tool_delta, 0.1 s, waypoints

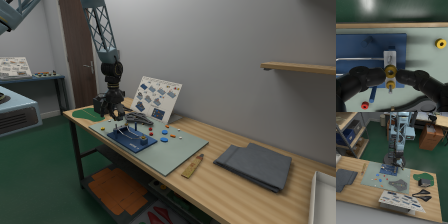R -280 396 896, 0 100 0, -72 0 70, 13, tips 0 -21 158, 30 100 173, 0 15 160, -30 101 174. Base. Camera 514, 1 36 93, 100 -4 0

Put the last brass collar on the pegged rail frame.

R502497501501500499487t500503498i500500500m500495498r500500500 B500500500
